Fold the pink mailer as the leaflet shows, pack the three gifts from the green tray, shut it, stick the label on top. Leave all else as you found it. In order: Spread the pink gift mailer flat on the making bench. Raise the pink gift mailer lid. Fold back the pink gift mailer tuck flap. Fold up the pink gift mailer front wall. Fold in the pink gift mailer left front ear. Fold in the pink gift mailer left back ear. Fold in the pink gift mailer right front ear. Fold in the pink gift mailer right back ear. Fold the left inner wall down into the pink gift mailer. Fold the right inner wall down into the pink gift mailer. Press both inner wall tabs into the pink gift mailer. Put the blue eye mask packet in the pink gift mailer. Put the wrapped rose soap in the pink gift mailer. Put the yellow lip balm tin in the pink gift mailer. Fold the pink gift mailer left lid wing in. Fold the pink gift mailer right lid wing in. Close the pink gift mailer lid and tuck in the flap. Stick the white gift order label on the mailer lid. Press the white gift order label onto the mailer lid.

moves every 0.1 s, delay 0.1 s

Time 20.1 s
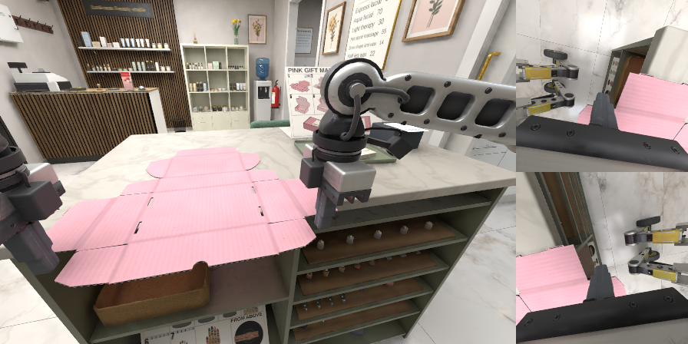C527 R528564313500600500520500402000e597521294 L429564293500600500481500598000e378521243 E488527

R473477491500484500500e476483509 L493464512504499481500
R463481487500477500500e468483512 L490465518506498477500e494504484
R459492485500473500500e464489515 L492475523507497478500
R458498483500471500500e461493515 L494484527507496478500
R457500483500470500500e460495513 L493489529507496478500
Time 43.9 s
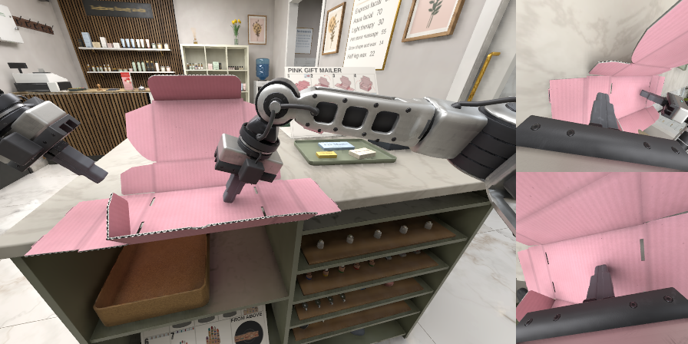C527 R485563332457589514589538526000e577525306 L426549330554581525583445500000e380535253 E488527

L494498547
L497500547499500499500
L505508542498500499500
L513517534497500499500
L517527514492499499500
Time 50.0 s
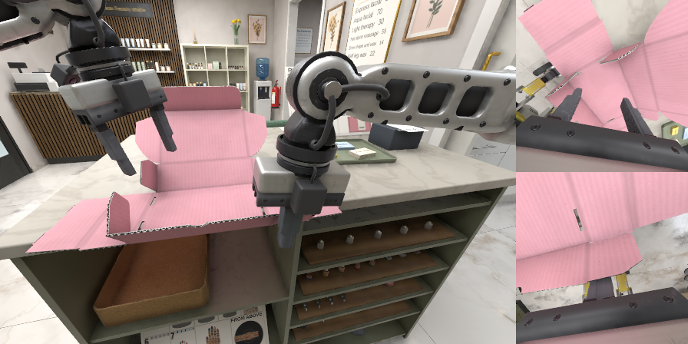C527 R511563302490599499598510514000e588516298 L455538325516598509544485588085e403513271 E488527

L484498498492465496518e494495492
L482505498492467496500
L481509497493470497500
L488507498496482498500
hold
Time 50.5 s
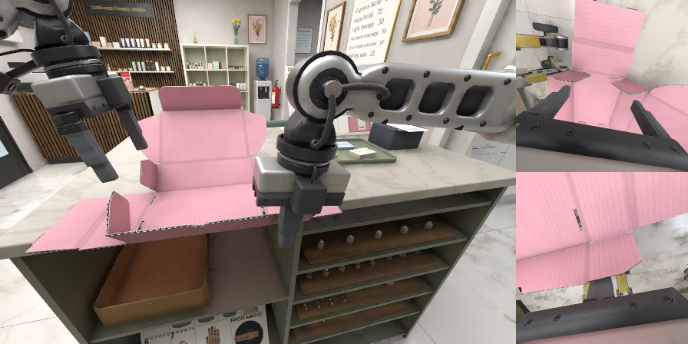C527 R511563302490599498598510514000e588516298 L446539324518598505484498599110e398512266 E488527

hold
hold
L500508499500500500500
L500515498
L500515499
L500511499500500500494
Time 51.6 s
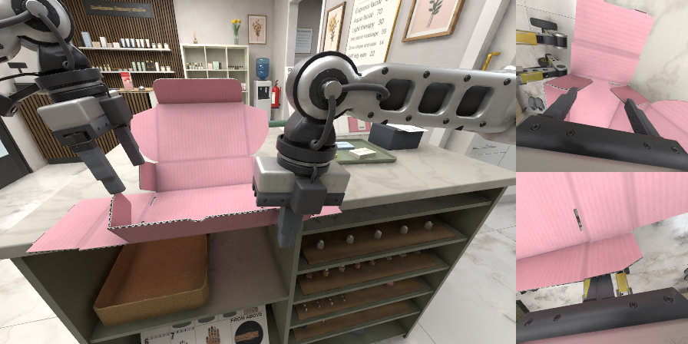C527 R511563302490599499598510514000e588516299 L445545323518598507482497598085e395515265 E488527

L500509499501500500486
L500511499
L500509499500500501487
L500512499
L500510499499500500488
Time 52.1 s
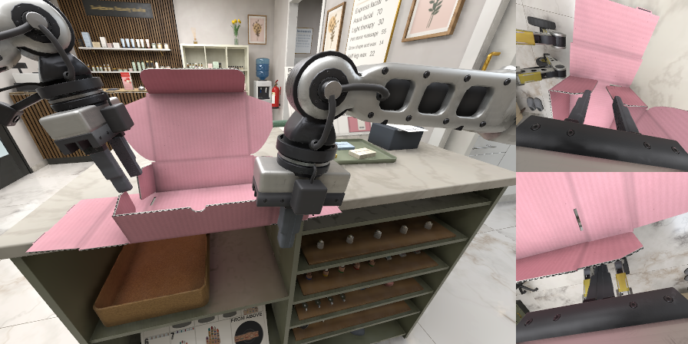C527 R511563302490599499598510514000e588516299 L446548323518598508482495598039e394517264 E488527

L500513499
L500511499499500500494
L500511499
L500509500
L500509500
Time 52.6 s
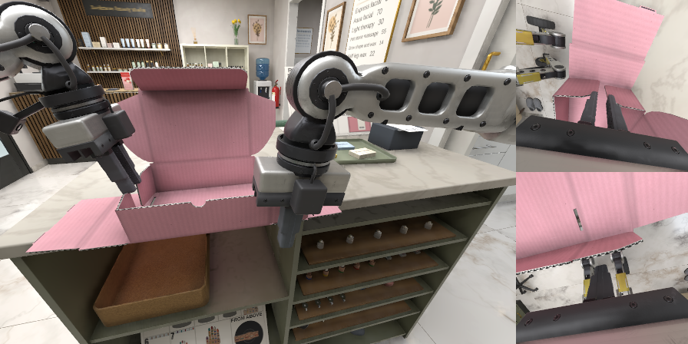C527 R511563302490599499598510514000e588516299 L446550322518598508482495598017e393518264 E488527

hold
hold
R514500516500498500500
R526500532500496500500
R520501537
R504501535
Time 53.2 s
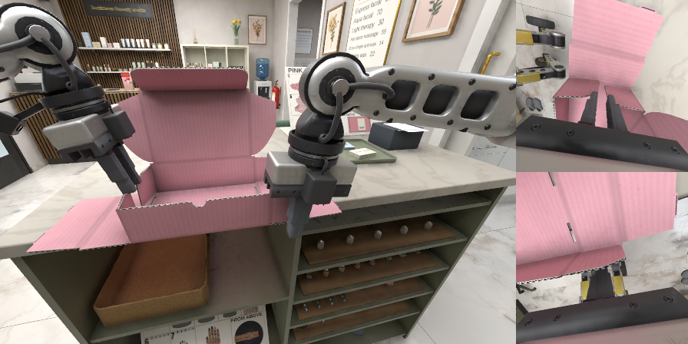C527 R516563309490599498598511517000e592519297 L445550323518598508482495598017e393518264 E488527

R491500532e485497508
R482500528500500501500
R474500521500500504500
R469500514499500507500
R470499505499500509500
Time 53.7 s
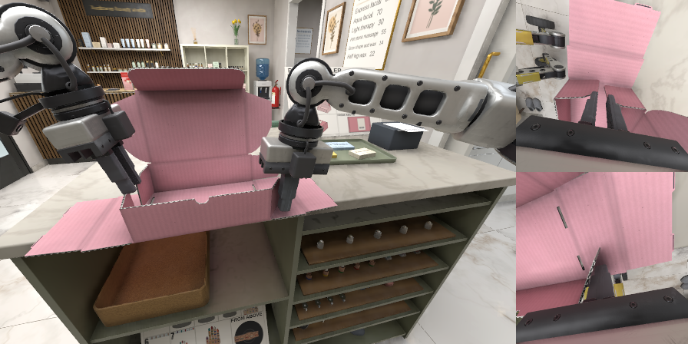C527 R511563324487599497597513518000e585520301 L445550323518598508482495598017e393518264 E488527

R473500498498500509500
R475500491498500509500
R477500485499500508500
R483499480499500507500
R489500479499500506500
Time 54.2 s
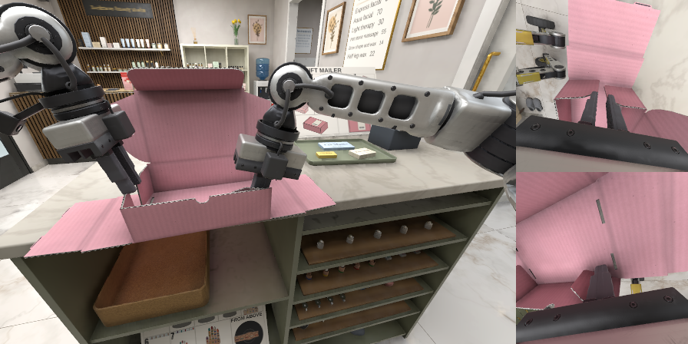C527 R497563322472596495594529518000e581522304 L445550323518598508482495598017e393518264 E488527

R495501486499500504500
R498500498
R498497519503500501500e498497500
R498494536507500502500e498497500
R501491540510499507500
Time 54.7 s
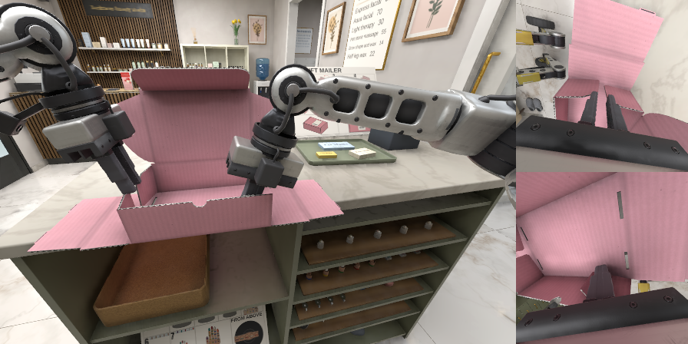C527 R494562320466594496592535518000e581523304 L445550323518598508482495598017e393518264 E488527

R507488538510499511500
R520486533507499512500
R532485527504499511500
R540485521502499509500
R542485516500499507500
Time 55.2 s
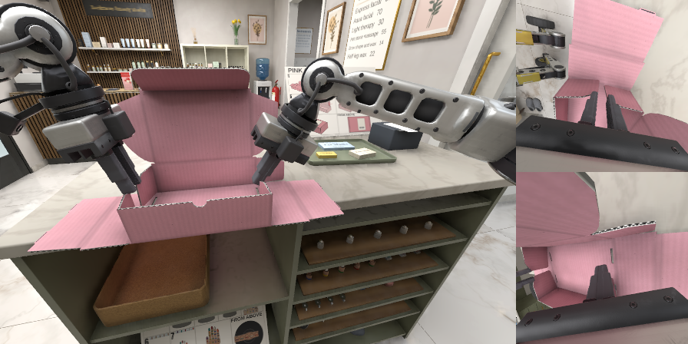C527 R502555338450586508584547525000e591527301 L445550323518598508482495598017e393518264 E488527

R543487513499498506500e524505484
R540488515499498505500
R522491527499499504500
R501496540
R489498546499500501500
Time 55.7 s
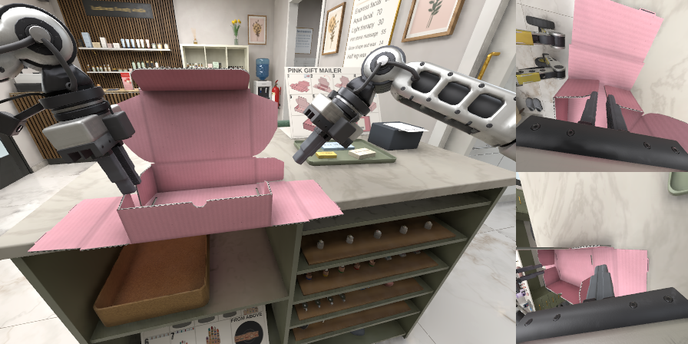C527 R522548348440579506578557527000e600530295 L445550323518598508482495598017e392518264 E488527

R486500545499500501500
R481508538498500501500
R477517527496500500500
R479527507492501498500
R485533488489501497500
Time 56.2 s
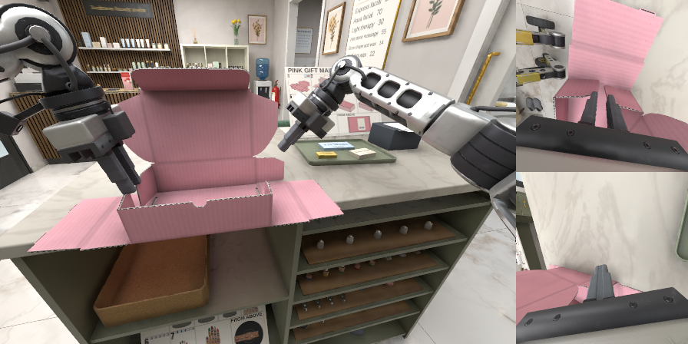C527 R515550369438578502576560525000e580530307 L445550323518598508482495598017e393518264 E488527

R495524476489500498500e509508499
R502511471492500498500e520502493
R504503470498500499500
R503501471503500501500
R499500471504500500500
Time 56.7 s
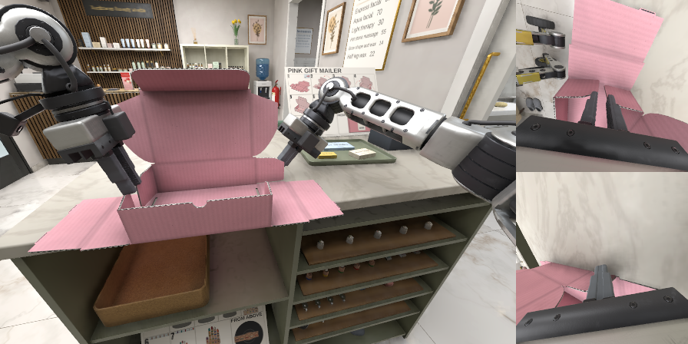C527 R512560357441580491578560516000e585533305 L445551323518598508482495598017e393518264 E488527

R494500472503500499500
R485500473508500500500
R478500476515500500500
R474501481517500499500
R473503488514500498500
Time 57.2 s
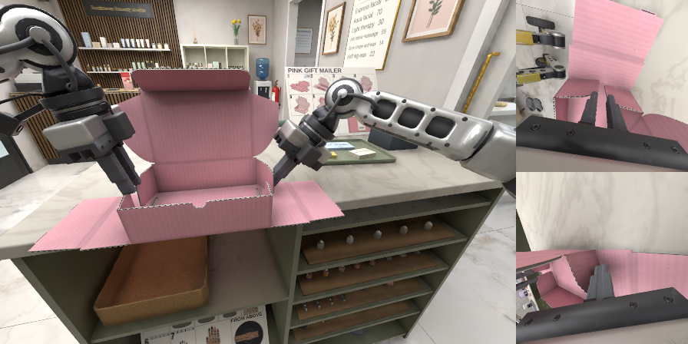C527 R506560342441580505579556525000e596533299 L445551323518598508482495598017e393518264 E488527

R472505497508501497500
R471505505503502495500e474489513
R474504513501501495500e471488513
R479501516501501496500e474493511
R489501511
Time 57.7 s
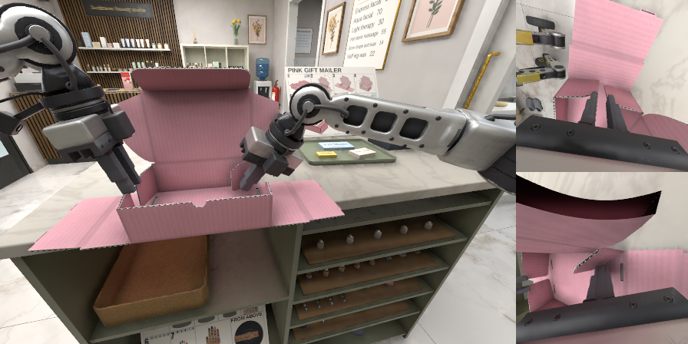C527 R492562342447583518583546531000e586528304 L445550323518598508482495598017e393518264 E488527

R497500502
R505494486500501498500
R509487471500501497500
R509474470499501497500
R510465478497501497500
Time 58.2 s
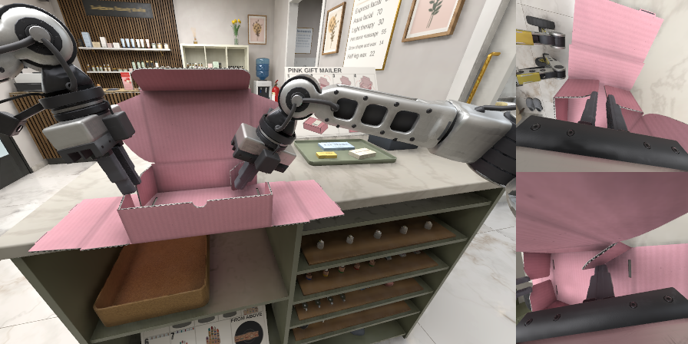C527 R491559338451585519585543530000e585526304 L445551323518598508482495598017e393518264 E488527

R521469487496500499500
R536478496497499502500
R546488501498498503500e536507480
R548496503498499503500e536510478
R548500503498499503500e534513477
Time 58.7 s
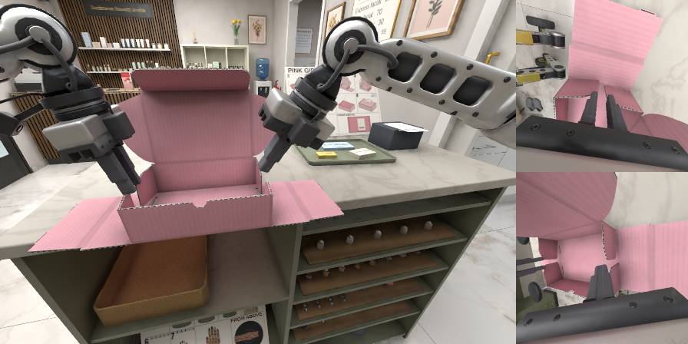C527 R506545331450585515585544528000e595523297 L445550323518598508482495598017e393518264 E488527

R547503502499499503500
R547508499499499502500
R546512496499499502500
R545516494
R541522493500500501500
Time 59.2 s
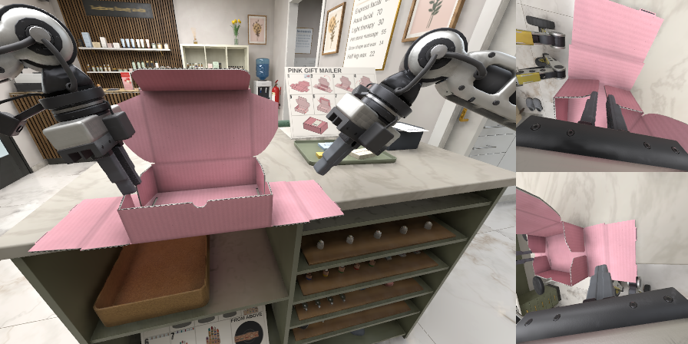C527 R532548331445583513582550529000e613532282 L445551323518598508482495598017e393518264 E488527

R529532495500500501500
R517537496499499501500
R507525498
R502509500
hold
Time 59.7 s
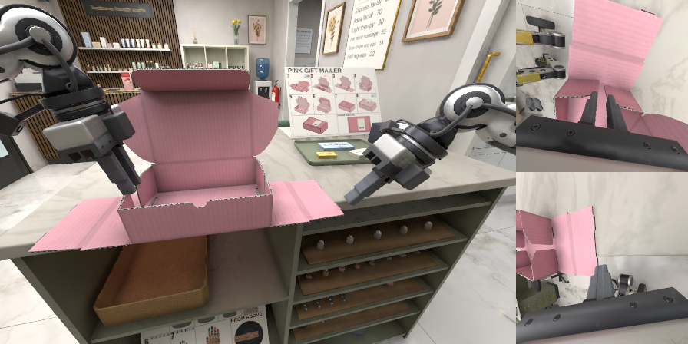C527 R546562327443582512580552530000e621539269 L445551323518598508482495598017e392518264 E488527

hold
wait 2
R499500502
hold
R500501501
hold
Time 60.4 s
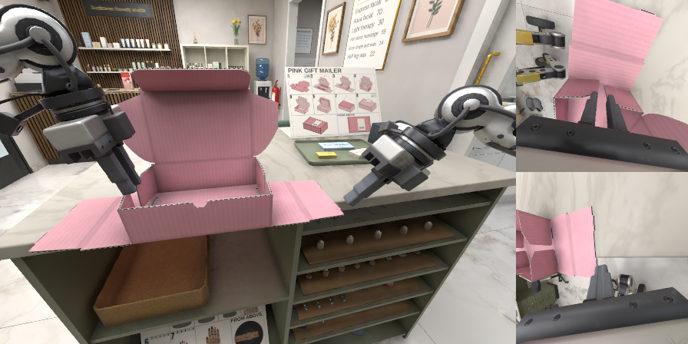C527 R546562328444582512581551529000e621539269 L445551323518598508482495598017e393518264 E488527

hold
L501499499
L500490499499502500500
L494477498503508500500
L485469495508516499494
L477478492512525498500
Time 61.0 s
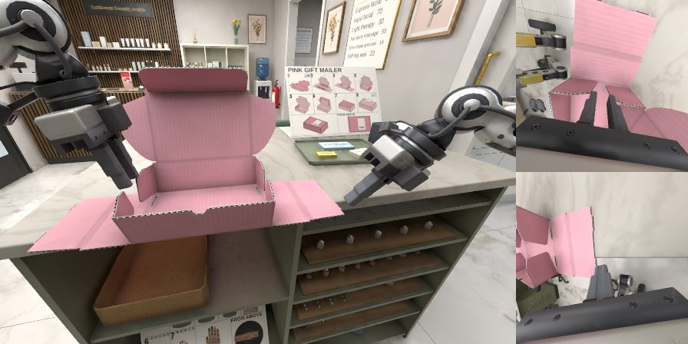C527 R546563328444582512581551529000e621539269 L444545322519598508487494599019e393516263 E488527

L472492490515531498494e476510473
L471501488516533499500
L472503486517533500500
L472507485517533501500
L472511484517534501500
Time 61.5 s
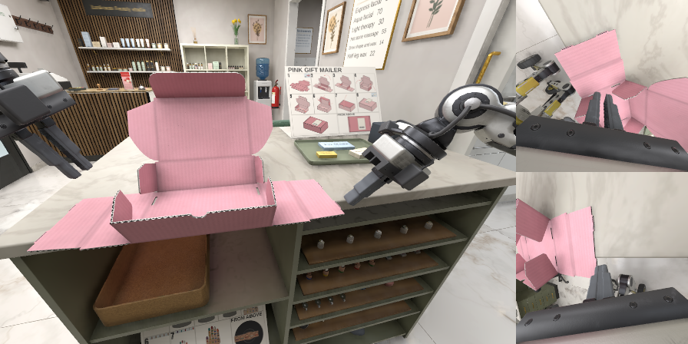C527 R546562328444582512581551529000e621539269 L430540316530593522540467585009e381523249 E488527

L473514482517533502500
L474517480518533503491
L475521479519533504500
L476525479518531504500
L482534484514524503500
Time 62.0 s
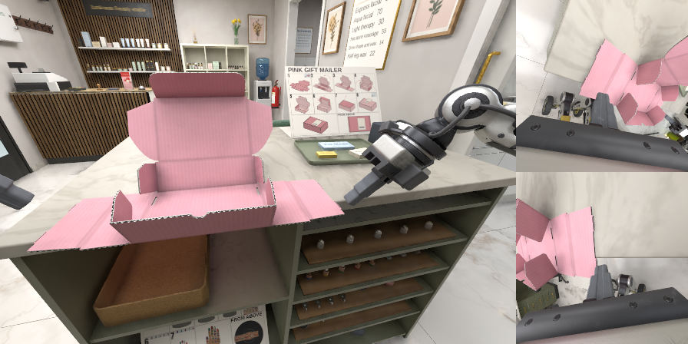C527 R546562328444582512581551529000e621539269 L415548306543585530580449531000e372535229 E488527

R500503500 L489542490509516502500
R499516500500501500500 L496543495504509501500
R498527500500502500500 L501536498501503500500
R495522500 L507523501
R490511498 L510511502
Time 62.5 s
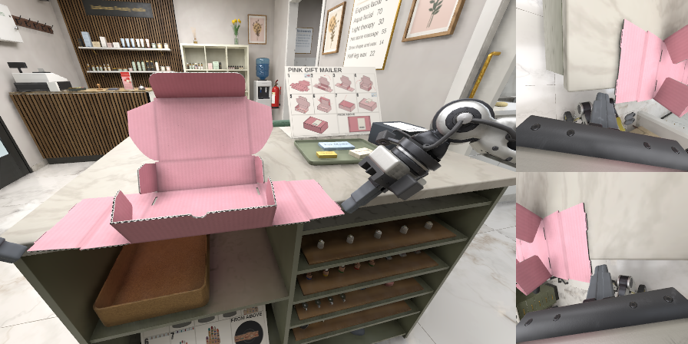C527 R545568328444582512581551528000e622540268 L410569301549582530586449500000e370541215 E488527

R488502498 L511502502
R489495498 L511495502
R491487499e497494505 L509487502
R493482499e497491505 L507482501
R490481498e495492508 L511481502
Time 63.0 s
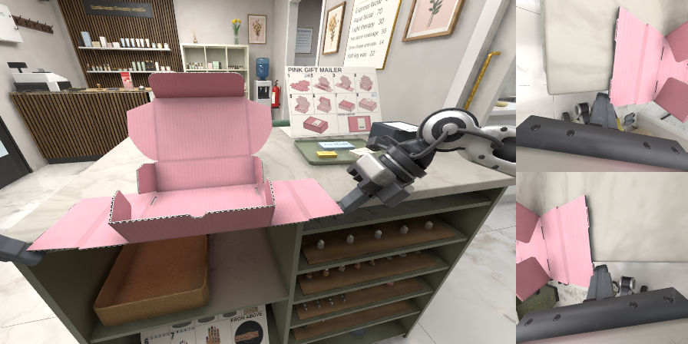C527 R540569327444582513581551528000e621539270 L415569302548582531586449501000e370541217 E488527

R485482497e494495511 L516482503e501494511
R481482496 L519482503
R481482496 L519481503
R480483496 L520483503
R483486497 L517486503
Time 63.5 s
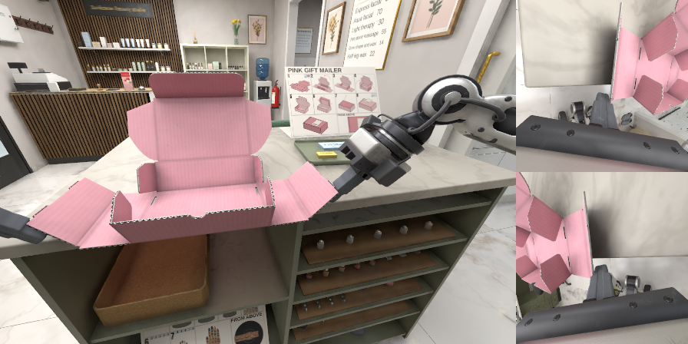C527 R534558326444582513581551528000e618536276 L422558303549582531586449501000e371538223 E488527

R497500499 L503499501
R511514501 L489514498
R518522503 L482522497
R518522503 L482522497
R520515503 L480515496
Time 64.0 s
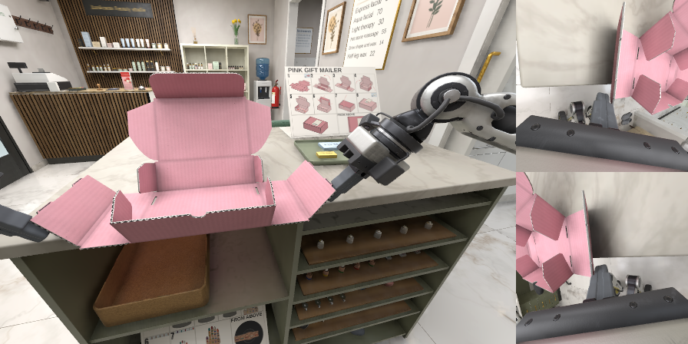C527 R535559326444582513581551528000e618536275 L421560303549582531586449500000e370539222 E488527

R522506505501500499500 L477506498501500501500
R519497511507503495500 L478498509505498508500
R512494518514505490500 L481494522509495514500
R505495526517505489500 L485494533512494516500
R499497533518506490500 L487496539514494516500
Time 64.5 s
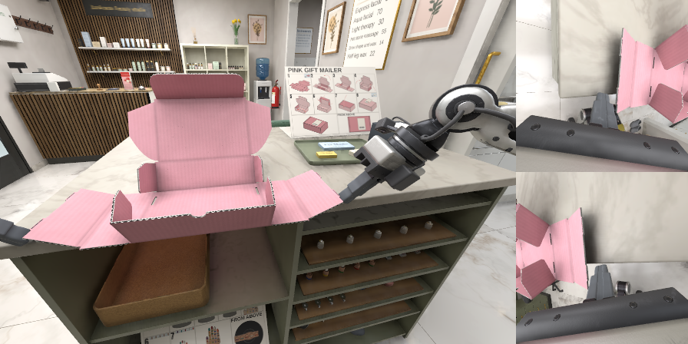C527 R544562331451584524586542530000e621538270 L410562307539584538591458500000e370540220 E488527

R494498541519506491500e490494517 L490498543515494514500
R492499541517505493500e488494519 L493500543514494512500e503496519
R494499527511504496500 L497501528509496508500
hold
hold
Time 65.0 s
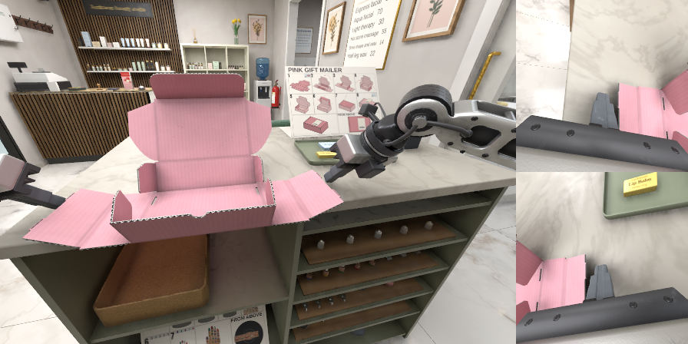C527 R542561349467579552593520530000e616535278 L406561327515579560598480502000e371538229 E488527

hold
L500500500
hold
R501501500
hold
hold
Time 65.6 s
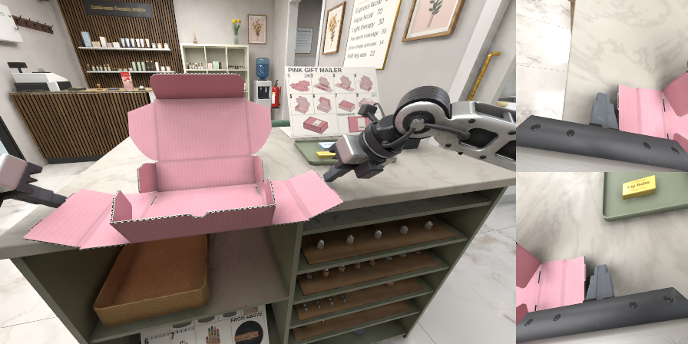C527 R542561350467578552593519530000e616536278 L406561327514578561598480502000e371538229 E488527

R500500499
hold
hold
R504481496491509504510
R506463491481519508520
R499460487479525510500
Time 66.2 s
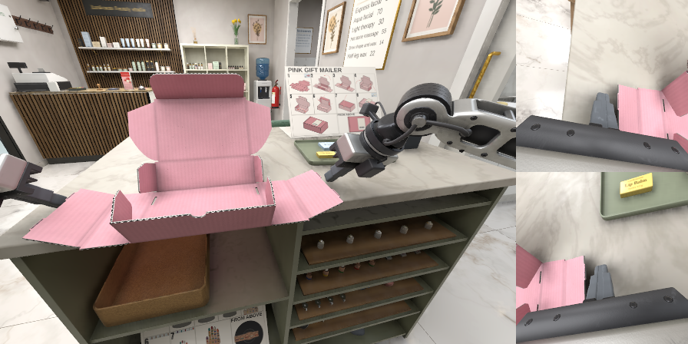C527 R543558349468580550594523524002e615535279 L406561327514578561598480502000e371538229 E488527

R492467486480527509524
R485473485481528508500
R479478485482529507520e478477516
R474484486482530506500e475476516
R471488488482531505517
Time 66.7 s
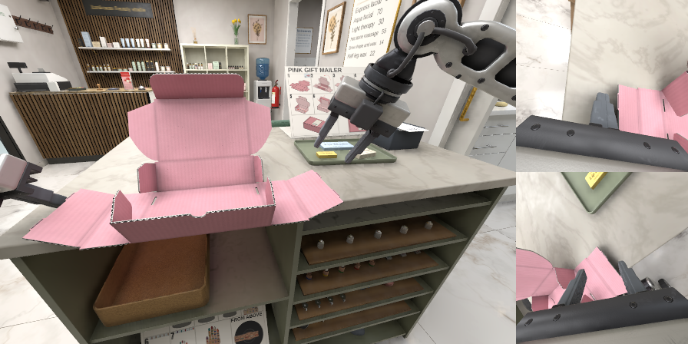C527 R538541341474591533586537464065e606524288 L406561327514578561598480502000e371538229 E488527

R467493490482530504500
R464496491482530503514
R462500492481530502500
R460503493481529502510
R459508494483526501500
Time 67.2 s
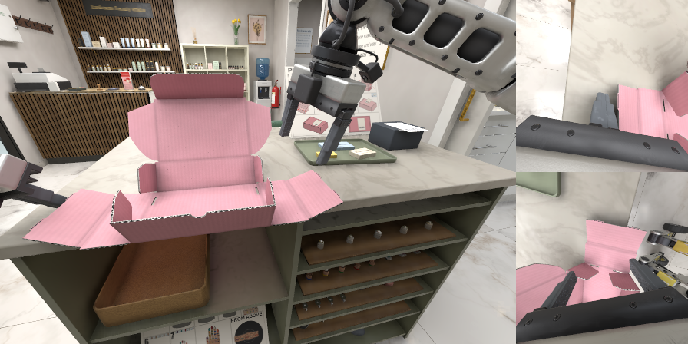C527 R519537336481597512547520414096e587514298 L406561327514578561598480502000e371538230 E488527

R462514494487522501500e469496510
R476516496493513501500
R493515499
R500514500
R500511500500500500496
